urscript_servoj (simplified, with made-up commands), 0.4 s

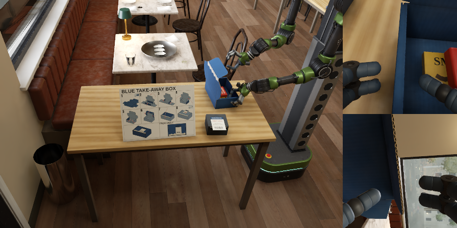R joints -34 -4 107 -24 -69 37, 585 -24 264, 99 -1 -14, 14 -1 99, 44, tips 0 -31 129, 12 30 130, -12 29 130. L joints -6 -4 81 56 -45 49, 575 114 54, 71 -1 -71, -1 -100 0, 43, tips 0 31 129, 12 -30 131, -12 -30 131. Torso joints 758. Base. Camera 1271 1470 1173, -17 -74 -65, -98 20 3
right: servoj([-0.5977, -0.0713, 1.8740, -0.4208, -1.1963, 0.6421])
right: rq_move(167)
right: set_thumb([0.000, -0.031, 0.129])
right: set_index([0.012, 0.030, 0.130])
right: set_middle([-0.012, 0.029, 0.130])
left: servoj([-0.1045, -0.0676, 1.4185, 0.9752, -0.7888, 0.8482])
left: rq_move(168)
left: set_thumb([0.000, 0.031, 0.129])
left: set_index([0.012, -0.030, 0.131])
left: set_middle([-0.012, -0.030, 0.131])
set_torso([0.758])
set_base([0.000, 0.000, 0.0000])

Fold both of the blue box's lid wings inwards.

right: servoj([-0.2844, -0.1584, 1.8337, 0.1373, -0.8295, 0.3234])
right: rq_move(146)
right: set_thumb([0.000, -0.036, 0.134])
right: set_index([0.012, 0.035, 0.135])
right: set_middle([-0.012, 0.035, 0.135])
left: servoj([0.0192, -0.0569, 1.5316, 1.0262, -1.0730, 0.7023])
left: rq_move(145)
left: set_thumb([0.000, 0.037, 0.133])
left: set_index([0.012, -0.035, 0.135])
left: set_middle([-0.012, -0.036, 0.135])
set_base([0.000, 0.000, 0.0001])
